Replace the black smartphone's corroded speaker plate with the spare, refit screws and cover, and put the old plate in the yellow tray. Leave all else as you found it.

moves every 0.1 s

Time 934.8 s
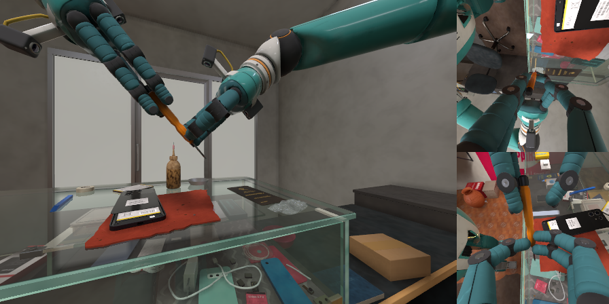C500 R484495302434570471463503593002t500488630i512509631m488506631e595444297 L475481301563576516467508594025t500528648i512487657m488486657e394457235 E478500

L507509503t500497498
Lt500497498
Lt500496498
Lt500496498
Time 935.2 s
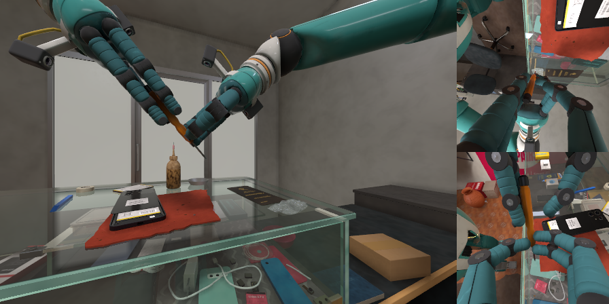C500 R484495302434570471463503593002t500488630i512509631m488506631e595443297 L477483301563576516467508594021t500524646i512487657m488486657e395457236 E478500

Lt500496498
Lt500496498
Lt500496498
L500500500500500501500t500496498
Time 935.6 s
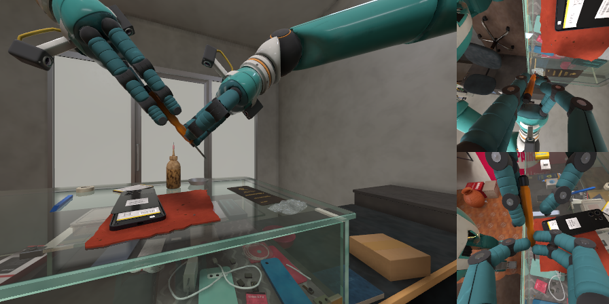C500 R484495302434570471463503593002t500488630i512509631m488506631e595444297 L477483301563576516467508594016t500519643i512487657m488486657e395457236 E478500

Lt500497498
L500500501t500499499
L500500502
L500499502501499500500t500501501
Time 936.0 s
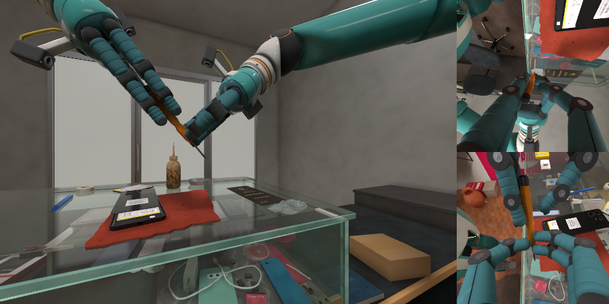C500 R484495302434570471463503593002t500488630i512509631m488506631e595444297 L477483302562577516467508594014t500517642i512487657m488486657e395457236 E478500

L499499502t500502501
L499499501t500502502
Lt500502501
hold
Lt500492500
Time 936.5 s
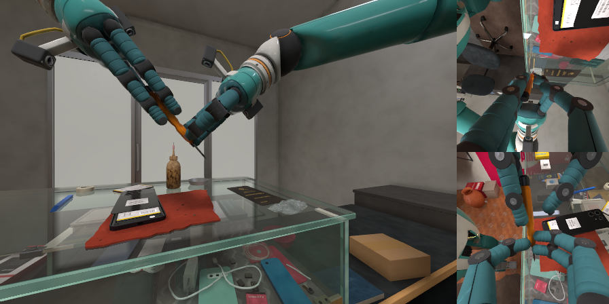C500 R484495302434570471463503593002t500488630i512509631m488506631e595444297 L477483302562576517466507594016t500519644i512487657m488486657e395457236 E478500

Ri500492495 Lt500486497
Lt500485496
Lt500484494
Lt500488495
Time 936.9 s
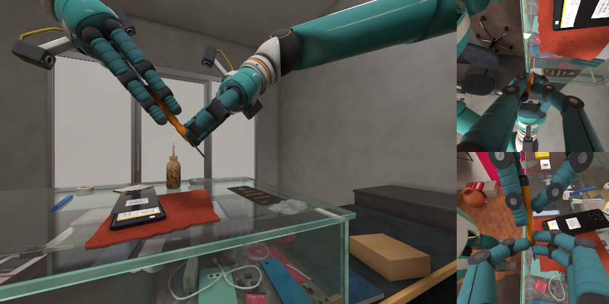C500 R484495302434570471463503593002t500488630i512509631m488506631e595443297 L477483302562576517466507594001t500504640i512487657m488485657e395457236 E478500

Lt500484491
Lt500484490m500503499
Rt500508495i500492494m500497498 Lt500484490m499505499
Rt500509494i500491494m500496498 Li501503499m499507499
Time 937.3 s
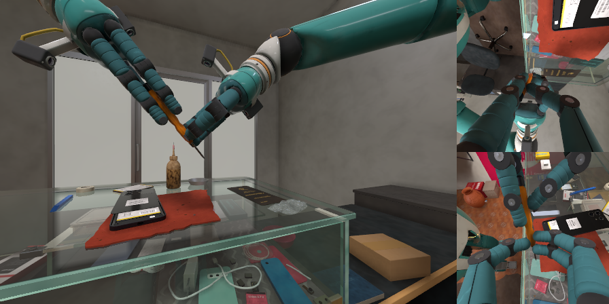C500 R484495301434570471463503593002t500488630i512508631m488506631e595443297 L477483303562576517466506594000t500497639i512484657m488481657e395457236 E478500

Rm500495498 Lt500486491i501504499m499509499
Li501504499m498511498
hold
hold
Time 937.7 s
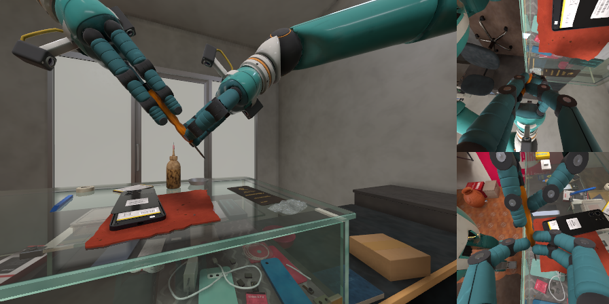C500 R484495301434570471462503593002t500488630i512508630m488506631e595443297 L477483303562576518466506594000t500497639i512486656m488481657e395457236 E478500

Rt500505497i500495497m500498499
Rt500501500i500500501m500499500
Rt500498500i500502500m500502500
Rt500497500i500503500m500503500
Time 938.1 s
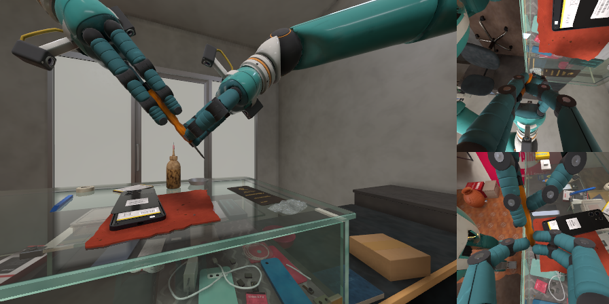C500 R484495301434570471463503593004t500486631i512508631m488507632e595443297 L477483303562577518466506594000t500497639i512485657m488481657e395457236 E478500

Rt500496499i500505499m500504499
Rt500493500i500508500m500511500
Rt500485499i500515500m500517499
Rt500485499
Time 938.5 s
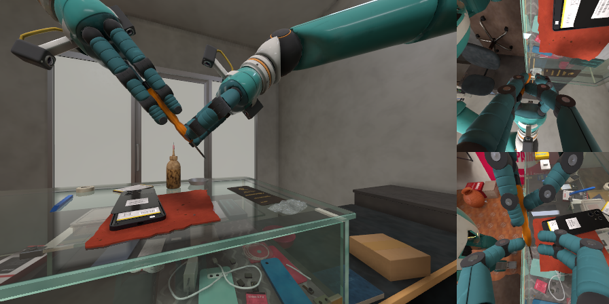C500 R484495302434570472463503593022t500477630i512517630m488517631e595444297 L477483302562577517466507594000t500495639i512485657m488481657e395457236 E478500

Rt500493499i500508500
Rt500501500
Rt500504500
hold
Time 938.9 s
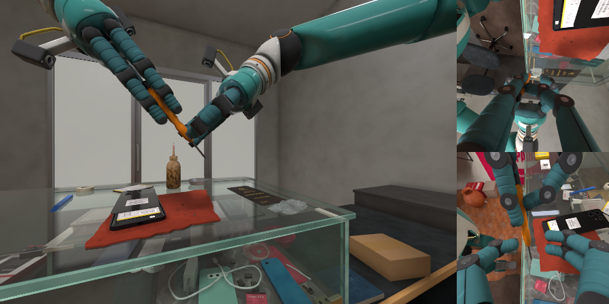C500 R484495302434570471463503593036t500472629i512525631m488525630e595444297 L477482302562576517466507594000t500495638i512484657m488481657e395457236 E478500

hold
hold
hold
hold
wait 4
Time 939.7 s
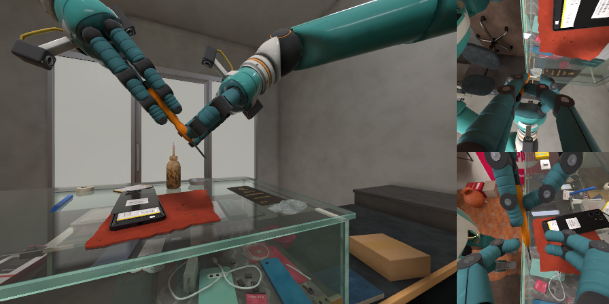C500 R484495302434570471463503593035t500473629i512525631m488526630e595444297 L477483302562576517466507594000t500494638i512484657m488480657e395457236 E478500

R505494502t500493502i500509503m500509503
R511489504t500489508i500517514m500517514
R513486505t500480515i500519514m500519514
R513486505t500482512
